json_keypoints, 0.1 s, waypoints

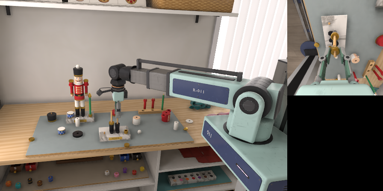R 442 -478 146, 0 0 -100, 0 -100 0, 27. Base. Camera 585 594 705, -23 -89 -38, -97 23 6
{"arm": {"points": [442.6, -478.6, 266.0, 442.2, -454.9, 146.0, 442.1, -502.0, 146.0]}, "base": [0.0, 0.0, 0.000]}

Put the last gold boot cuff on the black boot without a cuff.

{"arm": {"points": [441.7, -478.6, 222.9, 442.3, -468.6, 102.9, 442.2, -488.6, 102.9]}}
